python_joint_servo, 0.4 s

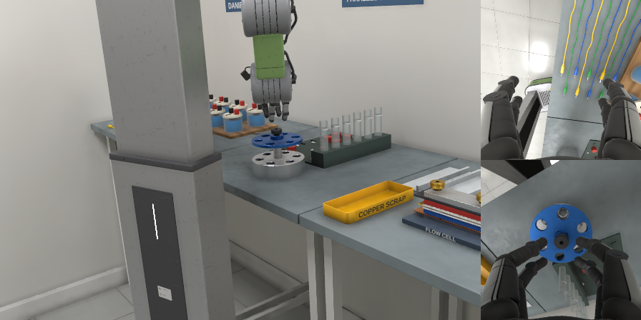R joints -32 -52 62 109 106 163 92, 264 -81 173, 1 0 -100, 69 73 0, 43, tips 19 -28 146, 18 31 146, -18 30 147, -18 -31 146. L joints 52 -15 79 48 120 148 -124, 338 528 202, 0 0 -100, 98 -21 0, 126, tips 18 74 147, 18 -74 147, -18 -74 147, -18 74 147. Torso joints 839. Base. Camera -1032 -928 508, 76 58 -29, 58 -81 -8
right.servo_j([-0.567, -0.913, 1.073, 1.902, 1.853, 2.847, 1.607])
right.gripper.move(0.043)
right.move_thumb(0.019, -0.028, 0.146)
right.move_index(0.018, 0.031, 0.146)
right.move_middle(-0.018, 0.030, 0.147)
right.move_ring(-0.018, -0.031, 0.146)
left.servo_j([0.908, -0.264, 1.380, 0.844, 2.099, 2.574, -2.165])
left.gripper.move(0.126)
left.move_thumb(0.018, 0.074, 0.147)
left.move_index(0.018, -0.074, 0.147)
left.move_middle(-0.018, -0.074, 0.147)
left.move_ring(-0.018, 0.074, 0.147)
torso.move(0.839)
base.move(0.000, 0.000, 0.000)

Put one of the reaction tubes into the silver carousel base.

right.servo_j([-0.568, -1.003, 1.227, 1.843, 1.820, 2.880, 1.577])
right.gripper.move(0.042)
right.move_index(0.018, 0.030, 0.147)
right.move_ring(-0.018, -0.029, 0.147)
left.servo_j([0.908, -0.264, 1.381, 0.843, 2.098, 2.575, -2.165])
